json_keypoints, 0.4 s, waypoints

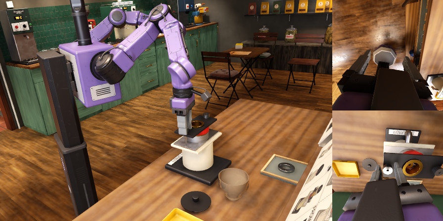R 195 -566 204, 0 0 -100, 83 56 0, 37. L 586 35 254, 0 0 -100, 0 -100 0, 94. Base. Camera -288 -1295 633, 46 81 -38, 85 -52 -8
{"right": {"points": [195.0, -566.3, 323.6, 171.4, -582.1, 203.5, 218.6, -549.9, 203.6]}, "left": {"points": [585.9, 35.5, 373.9, 585.9, -21.5, 253.9, 585.9, 92.5, 253.9]}, "base": [0.0, 0.0, 0.000]}

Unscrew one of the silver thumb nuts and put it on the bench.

{"right": {"points": [195.2, -565.5, 323.4, 186.8, -570.8, 203.4, 203.5, -559.5, 203.4]}, "left": {"points": [585.8, 35.4, 373.8, 585.8, -21.6, 253.9, 585.8, 92.4, 253.8]}}
